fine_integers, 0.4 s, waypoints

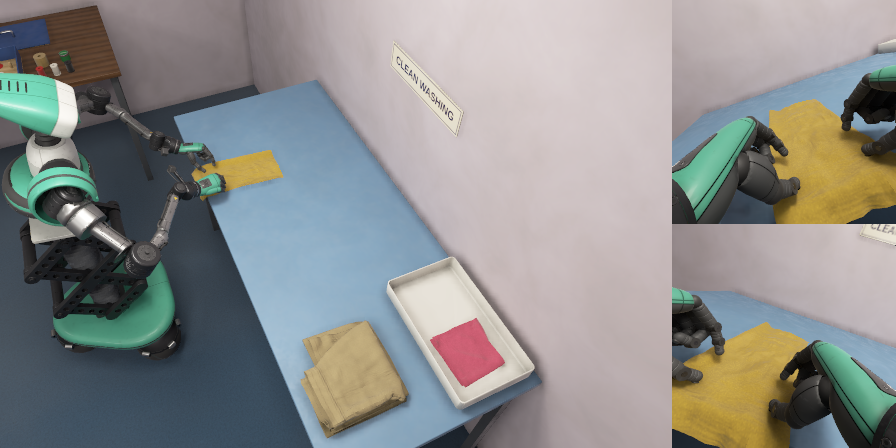R 549 -50 824, 34 41 -85, 93 0 37, 18, tips 15 23 124, 15 69 125, 6 44 74, -10 41 66, -22 40 59. L 546 69 825, 35 -41 -84, -93 -1 -38, 20, tips 15 -21 125, 15 -69 126, 6 -43 75, -10 -40 66, -21 -39 59. Base. Camera 354 -1522 2320, 28 57 -77, 91 -42 2
54912,-5007,82375,-20240,-22035,-8607,1800,1514,2349,12443,1539,6907,12546,639,4391,7418,-981,4075,6563,-2168,3959,5916,54573,6901,82537,20357,-22006,8697,1985,1499,-2122,12516,1540,-6871,12562,581,-4344,7450,-961,-4028,6575,-2105,-3941,5923,0,0,0

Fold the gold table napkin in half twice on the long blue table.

55041,-4932,82718,-20266,-22111,-8667,1803,1414,2349,12441,1529,6922,12544,632,4384,7392,-981,4075,6570,-2152,3960,5924,54696,6851,82416,20384,-22025,8690,1853,1320,-2303,12406,1521,-6895,12560,570,-4331,7445,-967,-4021,6575,-2171,-3943,5961,-2,-4,-2
